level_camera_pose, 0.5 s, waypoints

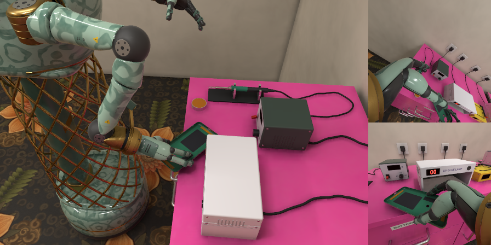R -17 637 510, 53 68 50, 73 -8 -67, 66, tips 14 0 105, 18 70 107, 3 86 105. L 3 420 758, 25 27 -93, -85 -40 -34, 81, tips 13 10 103, 18 -89 104, 3 -89 105. Camera 664, 0 73 69, 100 0 0
R496659377553568550573492433066t500500500i500500500m500500500 L501605440525527407415460466081t500500500i500500500m500500500

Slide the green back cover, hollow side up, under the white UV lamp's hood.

R494660357525568569596491474051t499511501m501490501
